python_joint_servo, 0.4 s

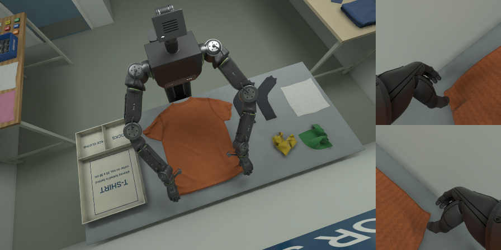R joints 71 28 -103 52 45 -27 60, 704 -232 54, 14 0 -99, 99 0 14, 43, tips 13 11 105, 18 67 105, 3 67 106, -11 67 102, -23 69 92. L joints 73 27 -107 57 38 -34 76, 697 210 55, 14 2 -99, -99 -10 -14, 42, tips 13 -12 104, 18 -67 105, 4 -67 105, -10 -67 102, -23 -69 92. Torso joints 794. Base. Camera 721 -86 1187, -35 5 -93, 31 95 -7
right.servo_j([1.231, 0.496, -1.791, 0.914, 0.793, -0.470, 1.040])
right.gripper.move(0.043)
right.move_thumb(0.013, 0.011, 0.105)
right.move_index(0.018, 0.067, 0.105)
right.move_middle(0.003, 0.067, 0.106)
right.move_ring(-0.011, 0.067, 0.102)
right.move_little(-0.023, 0.069, 0.092)
left.servo_j([1.269, 0.464, -1.869, 0.993, 0.660, -0.594, 1.324])
left.gripper.move(0.042)
left.move_thumb(0.013, -0.012, 0.104)
left.move_index(0.018, -0.067, 0.105)
left.move_middle(0.004, -0.067, 0.105)
left.move_ring(-0.010, -0.067, 0.102)
left.move_little(-0.023, -0.069, 0.092)
torso.move(0.794)
base.move(0.000, 0.000, 0.000)

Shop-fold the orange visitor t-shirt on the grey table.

right.servo_j([1.326, 0.625, -1.836, 1.108, 0.976, -0.469, 0.811])
right.move_thumb(0.012, 0.012, 0.104)
left.servo_j([1.385, 0.589, -1.942, 1.176, 0.829, -0.522, 1.098])
left.move_middle(0.004, -0.066, 0.105)
